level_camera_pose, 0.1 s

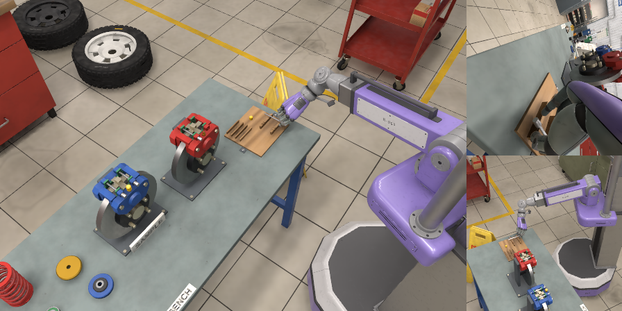R 196 1173 1067, -38 88 28, -59 0 -80, 13, tips 15 25 122, 15 72 123, 7 36 87, -8 31 78, -19 32 70. Base. Camera 1214, 0 79 61, 100 0 0
R549793517462588528441500420013t500500500i500500500m500500500r500500500l500500500 B500500500

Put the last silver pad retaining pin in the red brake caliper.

R549795517462588528441500420010t500503500i500498500
